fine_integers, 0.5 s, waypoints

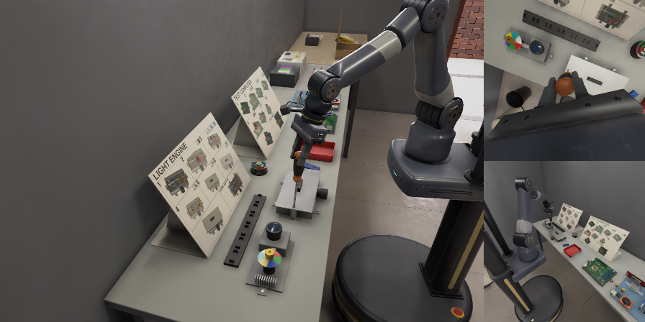R 525 276 235, 25 12 -96, 47 -88 1, 31. Base. Camera 561 1155 771, 12 -84 -53, -99 -14 -2
52542,27585,23482,-29608,-7467,-4276,3127,0,0,0

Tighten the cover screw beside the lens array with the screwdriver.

52569,27387,22882,-30841,-1590,-4366,2176,4,14,1
